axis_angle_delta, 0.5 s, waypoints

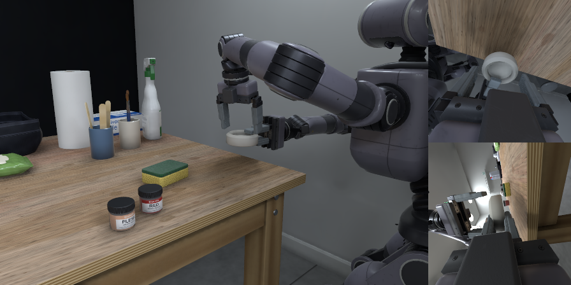R 338 334 57, 5 100 0, 0 0 -100, 23. L 338 374 95, 3 -20 -98, 99 16 0, 94. Camera -282 1052 286, 71 -66 -25, -68 -73 0

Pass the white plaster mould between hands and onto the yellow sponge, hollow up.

right position: 0.0 0.0 0.1; rotation: 0.95 -0.25 -0.21 0.2; gripper: 0.1
left position: 0.1 -0.7 -3.0; rotation: 0.41 -0.84 0.35 0.1
